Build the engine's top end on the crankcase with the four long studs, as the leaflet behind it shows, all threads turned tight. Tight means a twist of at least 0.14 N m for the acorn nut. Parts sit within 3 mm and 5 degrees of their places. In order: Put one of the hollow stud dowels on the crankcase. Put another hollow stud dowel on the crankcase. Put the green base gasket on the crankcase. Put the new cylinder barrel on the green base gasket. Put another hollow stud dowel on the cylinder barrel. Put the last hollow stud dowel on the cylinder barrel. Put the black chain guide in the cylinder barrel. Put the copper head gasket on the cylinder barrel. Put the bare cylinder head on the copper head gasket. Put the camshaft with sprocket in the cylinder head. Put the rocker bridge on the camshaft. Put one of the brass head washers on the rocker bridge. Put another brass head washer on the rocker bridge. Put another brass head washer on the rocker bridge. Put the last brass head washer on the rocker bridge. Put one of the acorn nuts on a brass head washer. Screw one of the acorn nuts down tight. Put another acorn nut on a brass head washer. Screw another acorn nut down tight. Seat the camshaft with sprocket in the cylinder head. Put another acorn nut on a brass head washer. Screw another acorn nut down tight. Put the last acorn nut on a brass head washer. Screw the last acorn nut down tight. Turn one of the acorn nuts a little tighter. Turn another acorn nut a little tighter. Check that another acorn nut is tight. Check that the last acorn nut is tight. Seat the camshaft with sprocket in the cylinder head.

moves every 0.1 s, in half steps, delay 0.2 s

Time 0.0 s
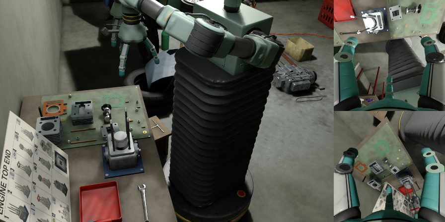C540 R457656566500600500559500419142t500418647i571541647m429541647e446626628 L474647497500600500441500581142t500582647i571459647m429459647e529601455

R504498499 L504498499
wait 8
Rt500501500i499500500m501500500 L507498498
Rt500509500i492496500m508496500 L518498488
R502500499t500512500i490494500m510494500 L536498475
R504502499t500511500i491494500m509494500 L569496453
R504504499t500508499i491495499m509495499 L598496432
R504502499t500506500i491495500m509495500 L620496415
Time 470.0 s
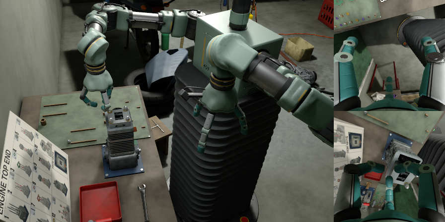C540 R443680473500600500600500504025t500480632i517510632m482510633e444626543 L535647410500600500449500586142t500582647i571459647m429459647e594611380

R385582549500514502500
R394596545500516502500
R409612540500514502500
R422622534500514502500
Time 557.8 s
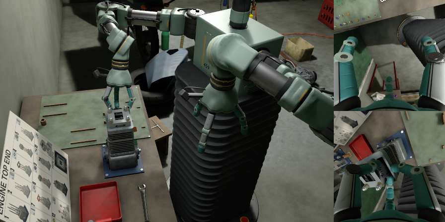C540 R459689484492594467569529566031t500471646i510506640m476517645e442635571 L536647410500600500448500586142t500582647i571459647m429459647e595610380

R502500502504500480500t500507498i506503503m505491498
R502500502504500480500t500506499i507504503m502493499
R502498502503500482500t500504499i507504503m500494499
Rm500495499
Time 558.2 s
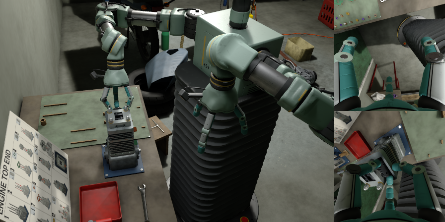C540 R458689484503595469572519566035t500470646i515508643m476515646e442636572 L536647410500600500449500586142t500582647i571459647m429459647e595610380

R502500500501498494500t500504499i504502501m500496499
Rt500506499i500501500m503496499
Rt500509497i496498498m507494497
Rt500513496i491495496m512491495
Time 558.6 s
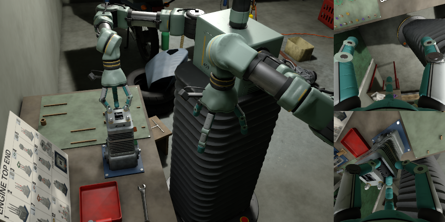C540 R458689485509595470573514567041t500469647i521512645m474514646e442637572 L535647410500600500449500586142t500582647i571459647m429459647e595610380

Rt500511496i493496497m510492496
Rt500505499i502501501m503495499
hold
R506500503503500496500
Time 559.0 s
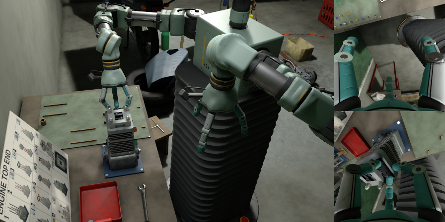C540 R458689484509595470573514567033t500470646i514508642m476514646e442637572 L536647410500600500448500586142t500582647i571459647m429459647e595610380

R504500503503500493500
R504498503504500489500
R504500501502500488500
hold
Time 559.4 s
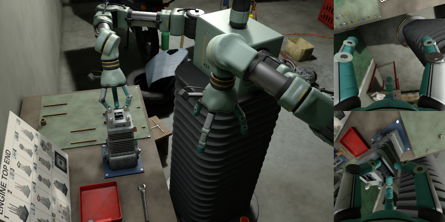C540 R458689485512595471574511567038t500469647i519511644m475514646e442637571 L536647410500600500448500586142t500582647i571459647m429459647e595610380

R506500503i501501500m502497499
R506500503t500505498m501497499
Ri502501500
Rt500506498i500499500m502497499
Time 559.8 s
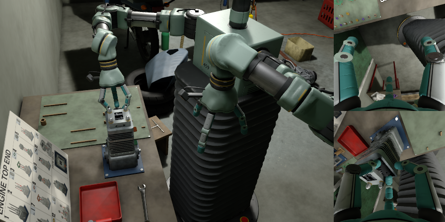C540 R458689485515595471574508566038t500469647i519511644m475513646e442638571 L535647410500600500449500586142t500582647i571459647m429459647e595610380

Rt500507498i499499500m503497499
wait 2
Rt500505499m502498499
R504498503t500502500m501499500
R502498502t500499500i501501500m499500500
R502496502t500498500i502501500m498501500
R502496502500498502500t500497500i504502500m497502500
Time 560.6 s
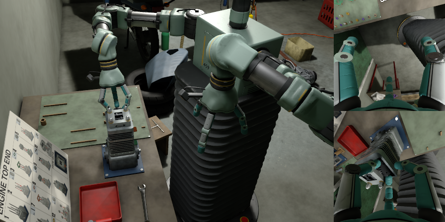C540 R458689485516595471574508566038t500469646i519511644m475513646e442638571 L536647410500600500449500586142t500582647i571459647m429459647e595610380

Rt500496500i505503500m496502500
Rt500495500i509505501m495503500
R500498502500500500500t500497500i508505502m496503501
Rt500500499i507504502
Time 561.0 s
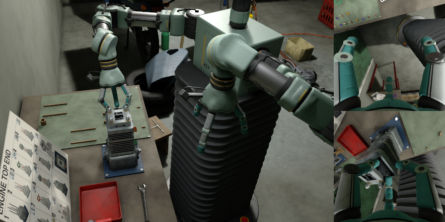C540 R458688485515595472574508567045t500465647i522513644m472514646e442637571 L536647410500600500448500586142t500582647i571459647m429459647e595610380

R502496502t500501500m499502500
R501486504
R500474508m500501500
R497458516
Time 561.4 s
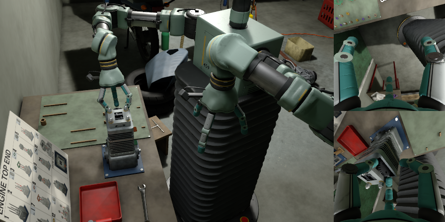C540 R458689485515595472574508567056t500463646i530517646m469517647e442637571 L536647410500600500448500586142t500582647i571459647m429459647e595610380

R499450524504502501500
R515444539509504504500
R533446551519506508500
R550450560524506513500
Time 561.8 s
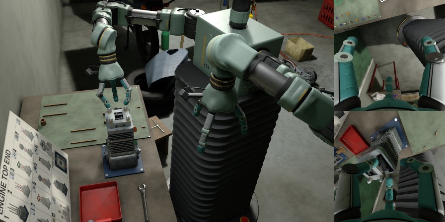C540 R458683487515595472574508567057t500463647i531518646m469518647e443634573 L536647410500600500449500586142t500582647i571459647m429459647e595610380

R557452562528506513500e508432489
R559456562530508514500e511428486
R554458557528508513500e510438481
R542468547522506510500e507458483
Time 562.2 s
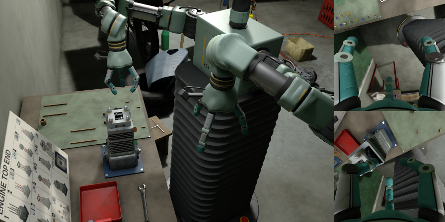C540 R465674497508598484576504565057t500463647i531518646m469518647e444624574 L536646410500600500449500586142t500582647i571459647m429459647e595610380

R529476532515504507500e505472487
R515488519e503484493
hold
R503498505
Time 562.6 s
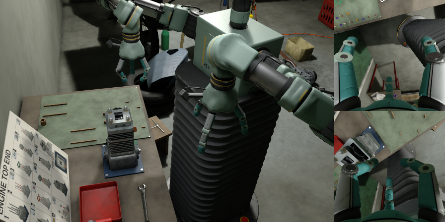C540 R473668506500600499579501562057t500463647i531518646m469518647e446614571 L536647410500600500449500586142t500582647i571459647m429459647e595610380

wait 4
R502498500
hold
hold
R502498500
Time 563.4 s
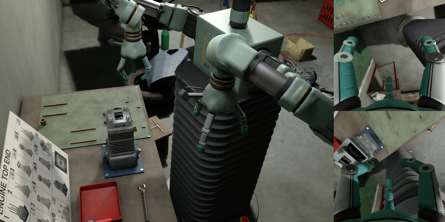C540 R473667507500600500579500561057t500463647i531518646m469518647e446613571 L536647410500600500449500586142t500582647i571459647m429459647e595610380

hold
hold
hold
hold
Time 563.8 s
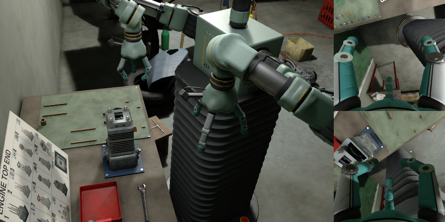C540 R473667507500600500579500561057t500463647i531518646m469518647e446613571 L536647410500600500448500586142t500582647i571459647m429459647e595610380

hold
hold
hold
hold
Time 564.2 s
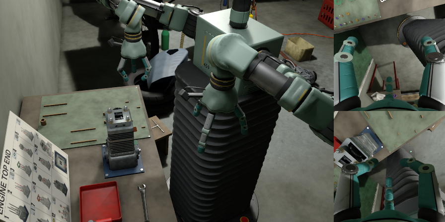C540 R473667507500600500579500561057t500463647i531518646m469518647e446613571 L536647410500600500449500586142t500582647i571459647m429459647e595610380

done
